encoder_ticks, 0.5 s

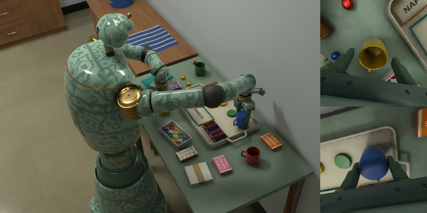R joints 109 32 -126 71 -92 76 11, 596 -271 869, 0 0 -100, -1 -100 0, 60. L joints 66 14 -80 124 116 -139 11, 305 12 868, 0 0 -100, 57 -82 0, 84. Torso joints 285. Base. Camera -180 -1286 2110, 25 70 -67, 90 -42 -10
3289,2411,615,2853,1001,2909,2173,60,2801,2206,1140,3460,3370,469,2168,84,285,0,0,2048

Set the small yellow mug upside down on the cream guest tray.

3275,2409,617,2847,1000,2897,2176,52,2762,2208,1147,3450,3337,456,2155,84,285,0,0,2048
